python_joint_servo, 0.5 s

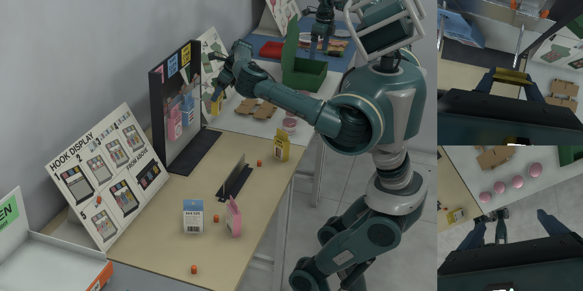R joints 148 67 -121 115 -64 100 -135, 361 -313 304, 6 0 -100, 0 -100 0, 110. L joints 104 7 -102 68 -98 78 -107, 610 17 193, 42 8 -90, 18 -98 0, 57. Torso joints 370. Base. Camera -327 1545 1056, 45 -73 -52, -85 -52 1
right.servo_j([2.586, 1.167, -2.112, 2.004, -1.108, 1.747, -2.357])
right.gripper.move(0.110)
left.servo_j([1.814, 0.125, -1.776, 1.191, -1.705, 1.360, -1.874])
left.gripper.move(0.057)
torso.move(0.370)
base.move(0.000, 0.000, 0.000)

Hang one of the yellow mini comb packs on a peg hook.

right.servo_j([2.585, 1.167, -2.112, 2.003, -1.109, 1.747, -2.358])
left.servo_j([1.787, 0.085, -1.772, 1.043, -1.701, 1.332, -1.975])
left.gripper.move(0.051)
